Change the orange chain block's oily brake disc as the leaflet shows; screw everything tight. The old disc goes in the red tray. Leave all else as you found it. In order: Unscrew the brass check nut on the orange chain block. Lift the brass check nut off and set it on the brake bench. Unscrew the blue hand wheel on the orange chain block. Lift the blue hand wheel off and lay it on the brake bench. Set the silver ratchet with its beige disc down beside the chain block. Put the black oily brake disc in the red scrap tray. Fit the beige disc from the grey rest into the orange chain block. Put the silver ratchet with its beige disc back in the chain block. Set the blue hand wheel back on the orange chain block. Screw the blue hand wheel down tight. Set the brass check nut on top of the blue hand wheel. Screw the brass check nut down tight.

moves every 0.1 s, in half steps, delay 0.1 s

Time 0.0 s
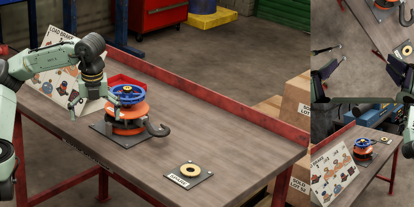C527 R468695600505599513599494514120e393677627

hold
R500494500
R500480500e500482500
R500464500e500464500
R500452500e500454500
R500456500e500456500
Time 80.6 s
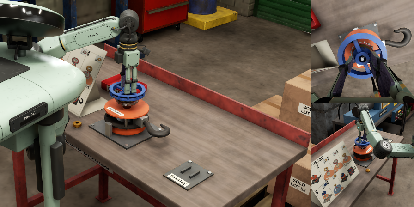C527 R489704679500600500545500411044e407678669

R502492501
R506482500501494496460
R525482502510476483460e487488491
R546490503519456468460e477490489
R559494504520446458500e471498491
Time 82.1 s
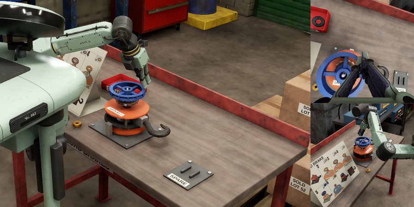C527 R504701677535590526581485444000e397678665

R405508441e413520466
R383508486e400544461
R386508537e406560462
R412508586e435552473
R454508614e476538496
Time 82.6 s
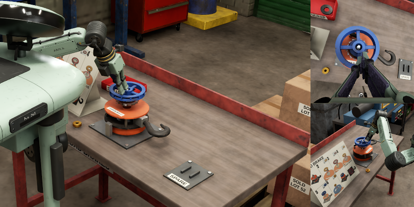C527 R482702671535590526581484444000e378685657

R512510621e529510524
R561510611500500502500e566492543
R602510569e591482551
R623510523e598474546
R617510465e584470531
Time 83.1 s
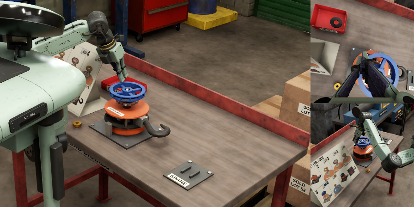C527 R487702697535590525581484444000e387688663

R596508420e564470517
R546508387e525476502
R498508377e489484490
R441508397e445502479
R403508427e412522469
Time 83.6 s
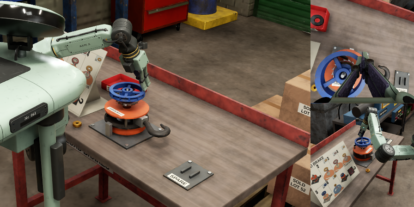C527 R504702677535590526581485444000e399680667

R379508479e395544460
R380508530e401556457
R409508582e433556471
R449508616e473542492
R506510624e524516521
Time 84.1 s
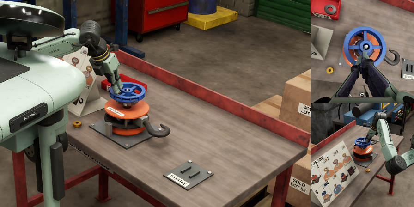C527 R478703675535590526581484444000e377690657

R556510610e562494540
R598510570e588478548
R620510526e598472544
R618510470e586470532
R600510423e571472521
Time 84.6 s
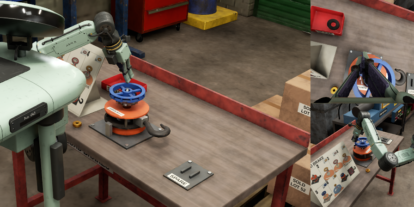C527 R492703697535590525581484444000e392689666

R553510390e533478506
R504508375e494484493
R446508392e450500480
R406508422e416520469
R383510478e400542461
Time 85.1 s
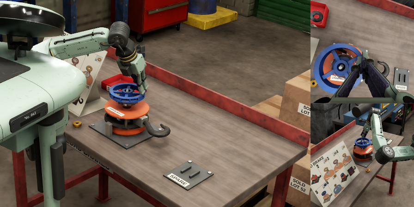C527 R499703670535590527581485444000e392684665

R379510526e399556457
R408510577e431556470
R446510613e468544489
R502510623e518518516
R551510615e556494535
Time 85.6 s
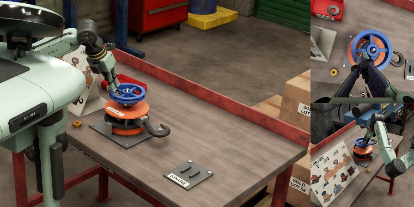C527 R476704684536590525581484444000e379695660

R598510579e586478547
R621510531e598474546
R619510474e589470533
R601510427e571472521
R555510391e537478507
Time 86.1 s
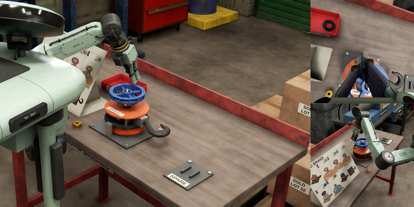C527 R501704693535590525581485444000e400688670

R508508376e501484496
R450508393e452500483
R412508421e423518474
R393510467e409536467
R400508504e413544466
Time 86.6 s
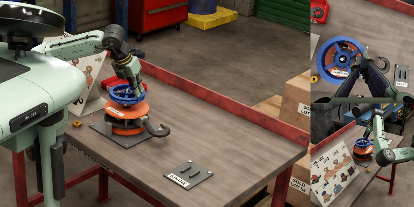C527 R494704668535590527581485444000e389689665

R438508516
R478508510
hold
hold
R500496500500500502540
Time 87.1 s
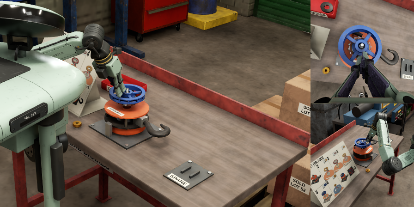C527 R483705670535590526581484444000e382693662

R500486500497494503540
R506484507482462500540
R512492516465428499540e525444500
R515498519457410501540e532434498
R515498519457402502540e536432495
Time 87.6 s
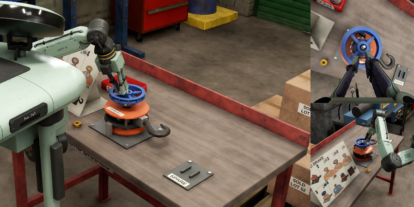C527 R484702671529593522593478470021e385686662

R515498519462400505537e542434494
R515498519467398508500e544438493
R516498521472396511500e549438492
R515496519477398514500e555464505
R512496516483416515500e550482510
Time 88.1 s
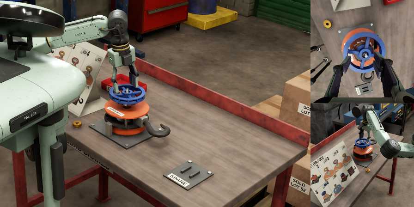C527 R488702677510599507578488561066e397669661

R509502512488434511500
R506512507496464507500
R502522501499486502500
R500530500
R498530500
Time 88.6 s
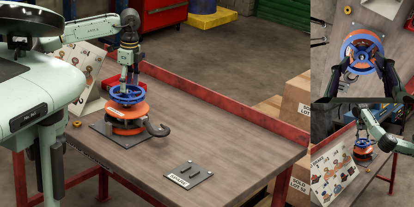C527 R490705679500600500540500592067e404667663

R500526500
R500522500e496506501
R500514500e496500499
hold
hold
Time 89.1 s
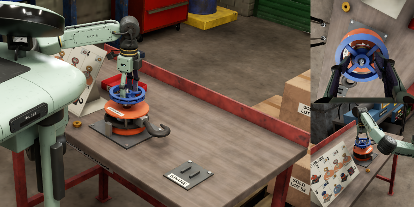C527 R490710679500600500541500591067e403669663

hold
R500500500500526500500
R500500500500552500500
R500502500500564500500e505526513
R501502498500564500500
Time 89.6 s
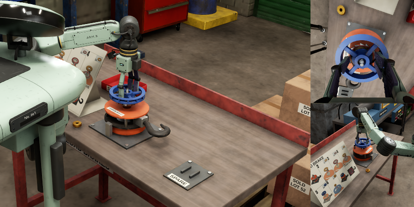C527 R490710680500600500560500580067e403673665

R503500495500562500500
R502500493498554500500e505520511
R502500491498546500500
R502500491498540500500
R500500492498536500500
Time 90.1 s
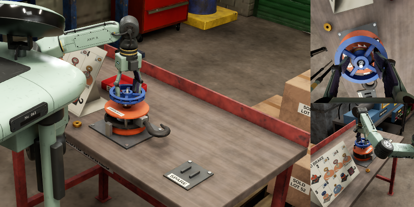C527 R490710681500600501589500545067e405677668

R500500492498532500500e503508503
R500500498500500500500e500500500
hold
hold
hold
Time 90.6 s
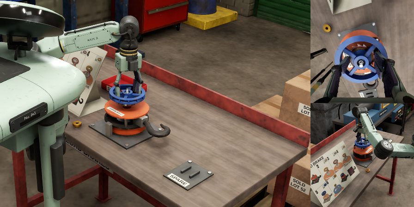C527 R490710680500600501589499546067e405678668

R502500500
R501500498500500500503
R500500494498482500500
R500496492498470500500
R500486494498476500500
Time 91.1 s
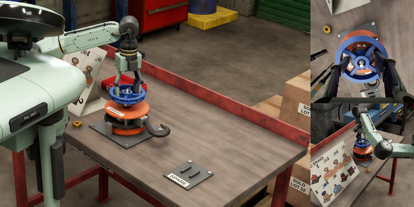C527 R490710680500600500586500551070e405677668

R500472498e502480493
R500456500500498500500e506472490
R492446502500494500475
R469452501500480500500
R443468504500466500500
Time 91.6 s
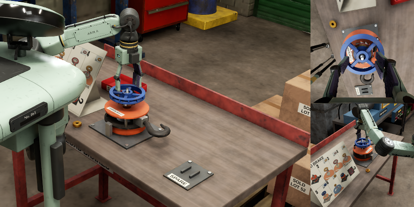C527 R489700679500600500580500559066e404671665

R413490507500452500500e423490464
R395510510500442500500e404498454
R387530510500438500500e396508448
R391548509498436500500e402518446
R401564508499438502500e413524448
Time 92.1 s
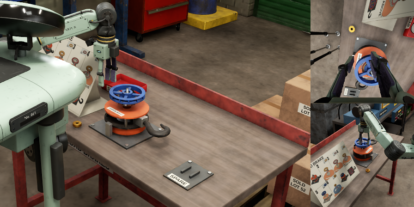C527 R464701681501600500544499590045e380672653

R413578507499438502500e421528448
R429592505500438500500e434528452
R443600504500438500500e447530460
R462598503500444500500e463530474
R478588501500452502500e478520485
